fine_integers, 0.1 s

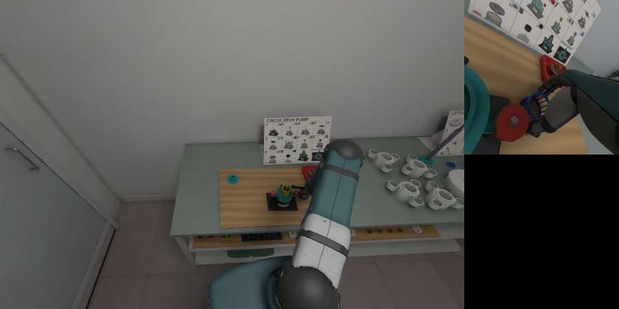R 522 -347 803, 0 0 -100, 78 -63 0, 72, tips 15 3 124, 24 91 126, 6 90 125. Camera 19 158 1739, 67 -12 -73, -18 -98 0
52233,-34743,80321,-28319,-13571,-69,7247,1494,284,12441,2385,9065,12592,627,8997,12520

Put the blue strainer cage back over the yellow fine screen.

52237,-34749,80344,-28321,-13574,-69,6484,1494,784,12441,2385,8865,12492,627,8497,12520
